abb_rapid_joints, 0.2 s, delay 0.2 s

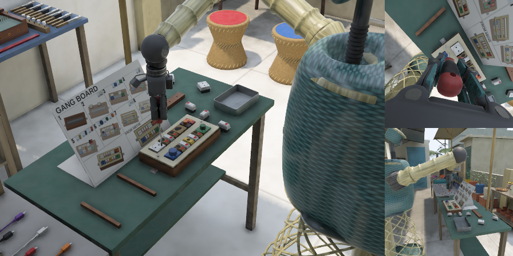R joints 115 24 71 113 -72 -74 -127, 618 52 1027, 0 0 -100, 49 -87 0, 29. Torso joints 642. Base. Camera -111 1146 1905, 39 -71 -59, -88 -47 -2
MoveAbsJ [114.5,24.1,70.6,112.6,-72.2,-74.0,-126.9], vmax, fine, tool0;
g_MoveTo 29.4;
Set_torso [641.6];
Set_base [0.0,0.0,0.0];

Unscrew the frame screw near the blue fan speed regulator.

MoveAbsJ [120.1,26.0,64.6,115.1,-69.1,-69.6,-79.6], vmax, fine, tool0;
g_MoveTo 0.0;
Set_base [0.1,0.0,0.0];
